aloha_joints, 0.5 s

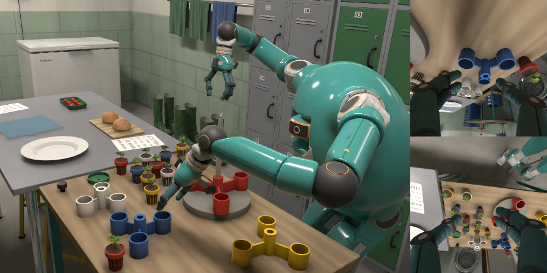R joints 95 98 -42 129 114 -92 -69, 383 -263 304, 13 11 -98, -63 77 0, 61, tips 0 -40 145, 12 38 146, -12 38 146. L joints 67 72 -40 108 -107 65 105, 581 226 136, 43 -30 -85, 56 83 0, 61, tips 0 40 145, 12 -39 147, -12 -39 147. Torso joints 408. Base. Camera 616 1172 675, -13 -93 -35, -99 12 3
[1.176, 1.258, -0.691, 1.891, -1.872, 1.128, 1.838, 0.49, 0.000, 0.040, 0.145, 0.012, -0.039, 0.147, -0.012, -0.039, 0.147, 1.662, 1.713, -0.731, 2.256, 1.984, -1.609, -1.201, 0.48, 0.000, -0.040, 0.145, 0.012, 0.038, 0.146, -0.012, 0.038, 0.146, 0.408, 0.000, 0.000, 0.000]

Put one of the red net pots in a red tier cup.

[1.318, 1.141, -0.757, 1.566, -2.007, 1.235, 2.052, 0.49, 0.000, 0.040, 0.145, 0.012, -0.039, 0.147, -0.012, -0.039, 0.147, 1.659, 1.712, -0.733, 2.256, 1.982, -1.607, -1.202, 0.49, 0.000, -0.040, 0.145, 0.012, 0.039, 0.146, -0.012, 0.039, 0.146, 0.409, 0.000, 0.000, 0.000]
